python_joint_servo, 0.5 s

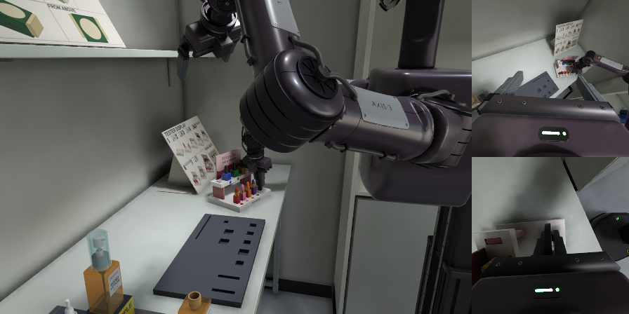R joints 98 59 -124 80 -74 -2 46, 462 -481 56, -11 -23 -97, -90 43 0, 13. L joints 104 44 -50 101 -84 14 -55, 510 67 544, 43 -65 -62, -63 -71 31, 110. Torso joints 763. Base. Camera 265 804 559, 22 -93 -29, -97 -23 0
right.servo_j([1.704, 1.035, -2.162, 1.397, -1.297, -0.035, 0.806])
right.gripper.move(0.013)
left.servo_j([1.817, 0.776, -0.881, 1.764, -1.460, 0.251, -0.961])
left.gripper.move(0.110)
torso.move(0.763)
base.move(0.000, 0.000, 0.000)

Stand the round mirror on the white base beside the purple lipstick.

right.servo_j([1.688, 1.029, -2.162, 1.389, -1.284, -0.035, 0.807])
right.gripper.move(0.030)
left.servo_j([1.816, 0.777, -0.881, 1.765, -1.459, 0.251, -0.961])
